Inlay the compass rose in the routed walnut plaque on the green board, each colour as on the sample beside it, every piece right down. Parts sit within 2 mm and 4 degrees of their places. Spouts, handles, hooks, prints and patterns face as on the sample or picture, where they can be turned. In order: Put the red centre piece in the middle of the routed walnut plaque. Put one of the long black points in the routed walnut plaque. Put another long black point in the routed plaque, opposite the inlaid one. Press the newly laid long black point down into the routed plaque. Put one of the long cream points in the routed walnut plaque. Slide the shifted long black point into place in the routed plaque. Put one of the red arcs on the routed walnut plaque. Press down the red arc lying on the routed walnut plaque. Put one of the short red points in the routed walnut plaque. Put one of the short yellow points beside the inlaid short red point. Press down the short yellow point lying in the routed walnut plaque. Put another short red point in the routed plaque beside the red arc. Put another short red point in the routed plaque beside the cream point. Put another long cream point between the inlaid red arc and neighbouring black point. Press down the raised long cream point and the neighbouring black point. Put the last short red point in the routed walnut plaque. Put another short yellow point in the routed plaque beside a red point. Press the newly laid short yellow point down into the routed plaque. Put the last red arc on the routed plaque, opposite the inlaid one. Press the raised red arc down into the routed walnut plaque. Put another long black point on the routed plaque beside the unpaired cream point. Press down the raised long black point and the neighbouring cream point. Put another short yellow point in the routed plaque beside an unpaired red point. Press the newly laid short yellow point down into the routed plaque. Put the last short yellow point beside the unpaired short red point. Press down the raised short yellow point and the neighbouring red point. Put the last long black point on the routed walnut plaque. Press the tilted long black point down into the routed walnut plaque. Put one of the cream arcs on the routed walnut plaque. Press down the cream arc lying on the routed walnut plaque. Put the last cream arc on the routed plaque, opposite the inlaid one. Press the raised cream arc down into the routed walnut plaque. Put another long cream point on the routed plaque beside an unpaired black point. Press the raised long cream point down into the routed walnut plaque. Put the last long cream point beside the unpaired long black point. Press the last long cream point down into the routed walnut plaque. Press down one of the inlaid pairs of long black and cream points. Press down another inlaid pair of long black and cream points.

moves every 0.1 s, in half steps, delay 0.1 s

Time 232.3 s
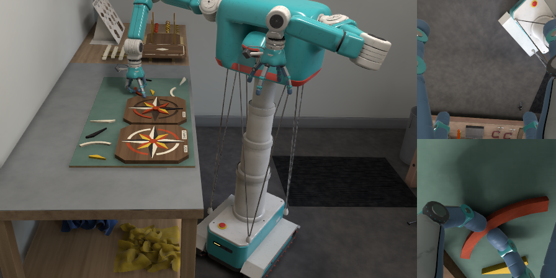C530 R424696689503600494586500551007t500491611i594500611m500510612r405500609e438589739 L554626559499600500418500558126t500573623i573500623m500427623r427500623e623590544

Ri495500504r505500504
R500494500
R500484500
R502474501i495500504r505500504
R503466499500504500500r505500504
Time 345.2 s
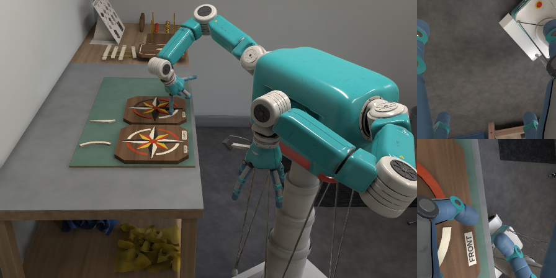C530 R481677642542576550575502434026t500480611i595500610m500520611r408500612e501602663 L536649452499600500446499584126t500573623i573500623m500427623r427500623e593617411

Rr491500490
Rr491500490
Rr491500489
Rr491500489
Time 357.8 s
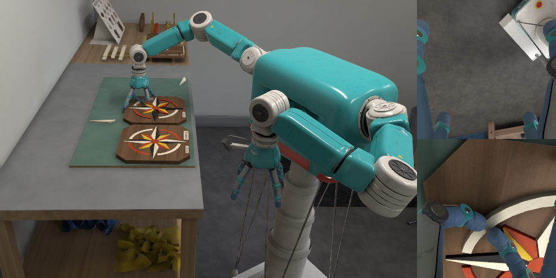C530 R433691655500600500582500443008t500489611i587500616m500511611r409500613e499608663 L536649452500600500446500584126t500573623i573500623m500427623r427500623e593617411

R525470535523500485500i507500495r496500497
R529470541527500482500i507500494
R530470539528500480500i505500495r497500497
R527472536529500479500i503500497r497500497
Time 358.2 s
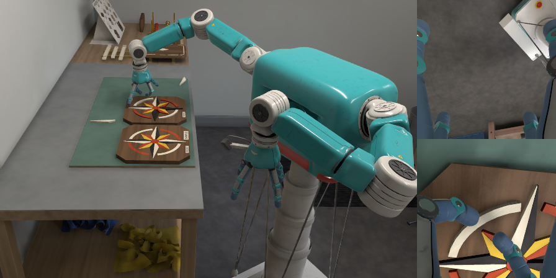C530 R438685663510598515582501443025t500481611i593500612m500519611r407500611e499606663 L536649452499600500446500584126t500573623i573500623m500427623r427500623e593617411

R522472531529500479500i502500498
R520472528528500480500i502500498
R517474524528500480500e484506487
R515476519528500480500i502500498e479514487
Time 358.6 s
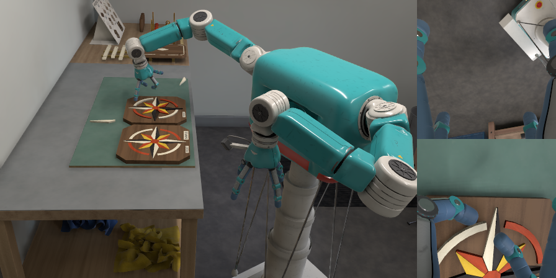C530 R443679670524590536582501443026t500480611i592500613m500520612r404500609e498608662 L536649452500600500446500584126t500573623i573500623m500427623r427500623e593617411

R508478511528500480500e479518485
R505486507525502481500e479522483
R502494501517500488500
R502504501507500495500
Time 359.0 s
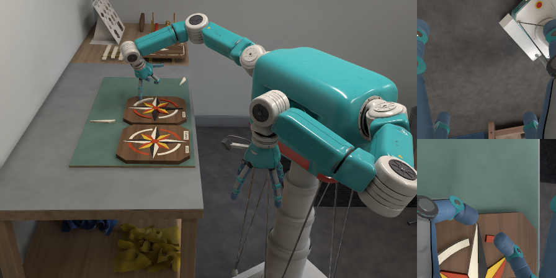C530 R445675673537577553582500443026t500480611i590500614m500520612r404500608e493611658 L536649452499600500446500584126t500573623i573500623m500427623r427500623e593617411

R504508502504500497500
R504512502
R503516504501500498500
R504524504504500496500r501500501
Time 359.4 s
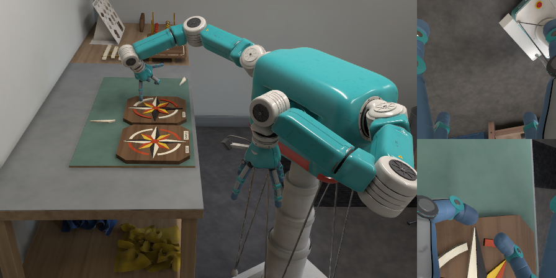C530 R446676674539574556582501442026t500480611i590500614m500520612r403500608e492613657 L536649452499600500446500584126t500573623i573500623m500427623r427500623e593617411

R504524504
hold
R502522505506498492500
hold
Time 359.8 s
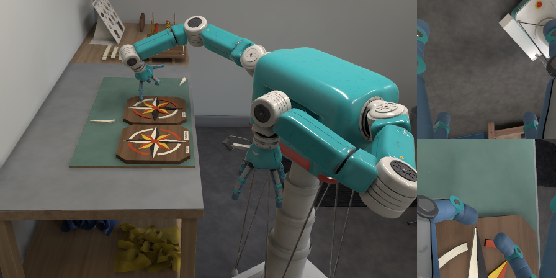C530 R446677674538575555581501442026t500480611i590500614m500520612r403500608e492613658 L536649451499600500446499584126t500573623i573500623m500427623r427500623e593617411

hold
R500506500505500494500
R499494497502500496500
R499492497493500505500r501500501
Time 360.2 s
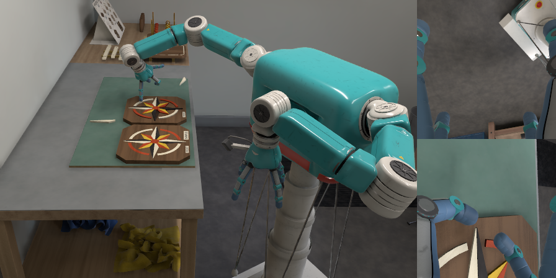C530 R446677674537575554582501443026t500480611i590500614m500520612r404500608e493612658 L536649452499600500446500584126t500573623i573500623m500427623r427500623e593617411

R503492499479502514500t500504500i506500495m500495500
R502498496473504518500t500505500r499500500
R492508489471506521500t500505500i506500495
R480516472474512521500t500504497i503500498m500492495r501500501
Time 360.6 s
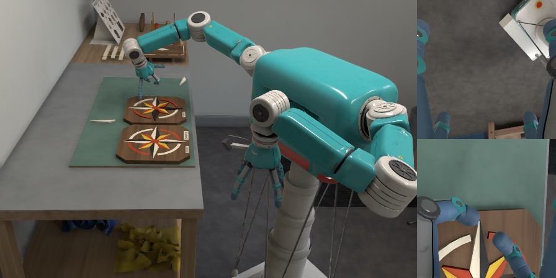C530 R445676673531585543581500442021t500483611i593500612m500517612r404500609e496608661 L536649452499600500446500584126t500573623i573500623m500427623r427500623e593617411

R469518455477520520500t500501500i502500498m500499500r501500500
R457518443480526517500r499500499
R449516432484530514500m500502502
R447514427487532516500r497500497
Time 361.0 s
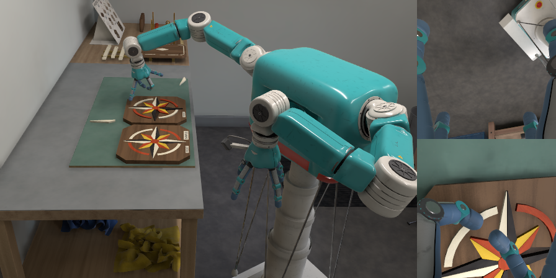C530 R438681663522595523572500431014t500486611i596500609m500513611r406500611e495609660 L536649452499600500446500584126t500573623i573500623m500427623r427500623e593617411

R446512424487532516500
R448512425487532516500
R448514425489532517500r497500497
R446510424494532513500
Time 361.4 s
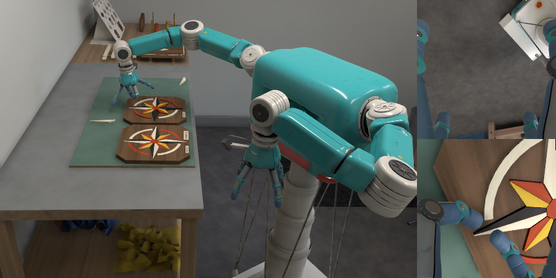C530 R426684646515599508553499415015t500486611i596500608m500514611r406500610e488617654 L536649452499600500446500584126t500573623i573500623m500427623r427500623e593617411

R446504424497532510500e459520448
R446500424499532506500
R447498427499532502500
R453504434500528500500
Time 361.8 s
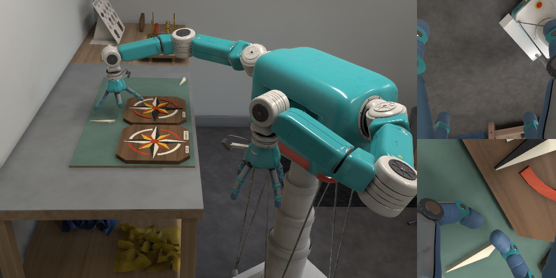C530 R414686629509600502531499405015t500486611i596500608m500514611r406500610e480622642 L536649452499600500446500584126t500573623i573500623m500427623r427500623e593617411

R461508445502524501500
R471516459502518501500
R480520472499512502500
R488520483499506502500
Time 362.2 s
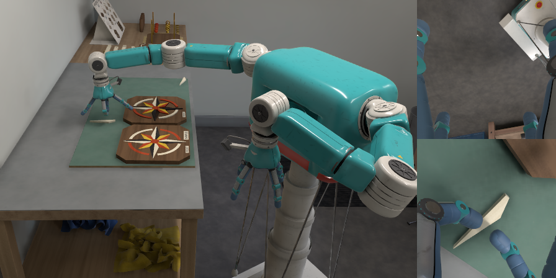C530 R405689616509600501512500401015t500486611i596500608m500514611r406500610e472627624 L536649452499600500446500584126t500573623i573500623m500427623r427500623e593617411

R495516493500504500500
hold
hold
hold
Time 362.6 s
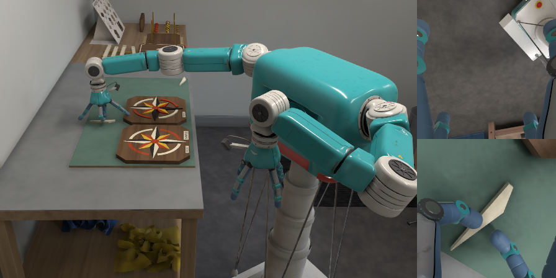C530 R404693613509600500508499400015t500486611i596500608m500514611r406500610e470630617 L536649452500600500446500584126t500573623i573500623m500427623r427500623e593617411

R502498501
R502500501
R502506501
R501512503
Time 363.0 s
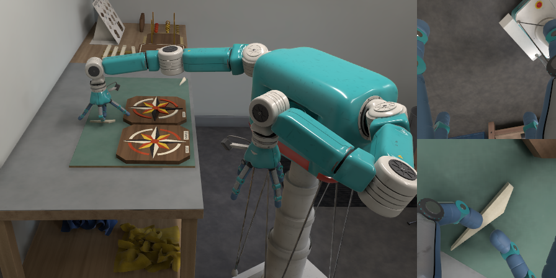C530 R404693613509600500508499400015t500486611i596500608m500514611r406500610e470630617 L536649452499600500446500584126t500573623i573500623m500427623r427500623e593617411

R501512503
R502510501
hold
hold
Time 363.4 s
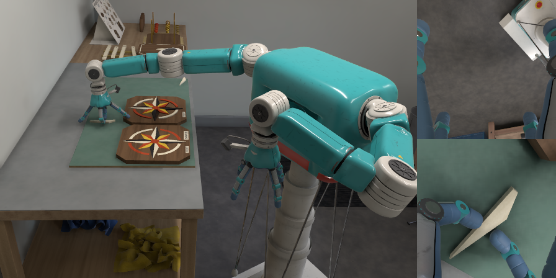C530 R404696614509600500508499400015t500486611i596500608m500514611r406500610e470632615 L536649452500600500446500584126t500573623i573500623m500427623r427500623e593617411

Rt500504500m500496500r498500498
Rt500505500m500495500
Rt500505500m500495500
Rt500505500m500495500
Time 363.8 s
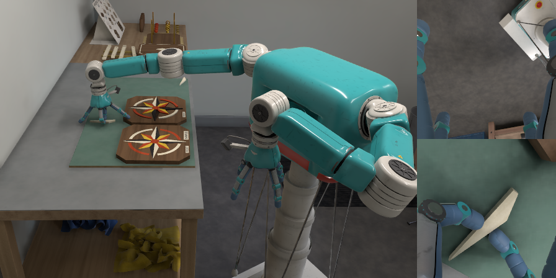C530 R404696614509600500508499400010t500488611i596500608m500512611r406500611e470632615 L536649452500600500446500584126t500573623i573500623m500427623r427500623e593617411

R502498501t500501498i499500501m500497497r498500498
Rt500502497i495500504m500495496r501500500
Rr502500501
Ri495500504m500496497r502500501
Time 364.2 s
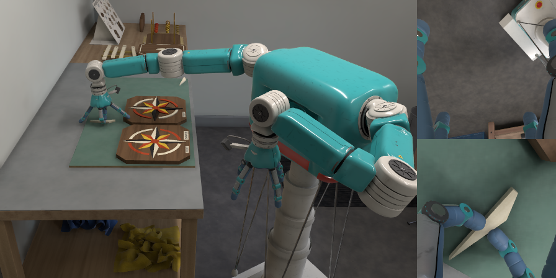C530 R404696614509600500508499400009t500489611i595500609m500511612r407500612e470632615 L536649452500600500446500584126t500573623i573500623m500427623r427500623e593617411

Ri495500504
hold
hold
R500488500i495500504r497500498
